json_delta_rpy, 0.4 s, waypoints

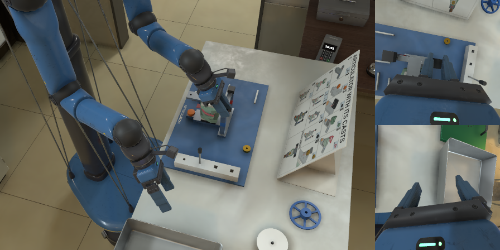R 489 -374 162, 54 -20 -82, 32 -85 42, 86. L 534 0 149, 52 5 -85, 10 -100 1, 23. Base. Camera 769 -831 1157, -26 56 -78, 92 39 -2

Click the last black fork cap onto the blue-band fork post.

{"right": {"position": {"x": 1.5, "y": 0.0, "z": -0.4}, "rotation": {"roll": 0.0, "pitch": 0.1, "yaw": 0.0}}, "left": {"position": {"x": -0.1, "y": -0.2, "z": -1.0}, "rotation": {"roll": 0.0, "pitch": 0.7, "yaw": 0.0}, "grip": 0.40}, "base": {"forward": 0.0, "left": -0.1, "turn_left": 0.0}}
